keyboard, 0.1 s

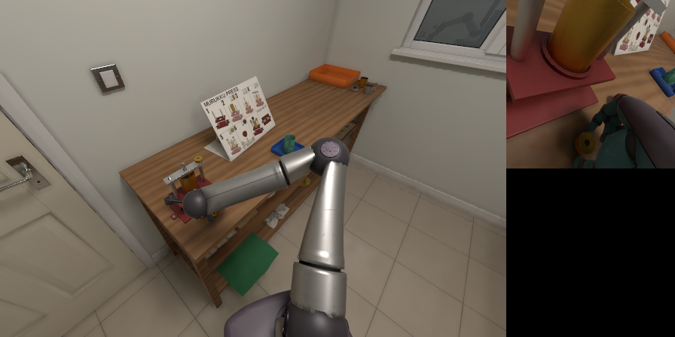R -145 634 433, 0 100 0, 14 0 99, 24, tips 15 19 124, 15 75 125, 6 43 74, -10 40 66, -22 39 59. Base. Camera 650, 0 68 73, 100 0 0

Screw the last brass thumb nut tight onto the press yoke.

> x5 thumb 0 6 0 index 0 -4 0
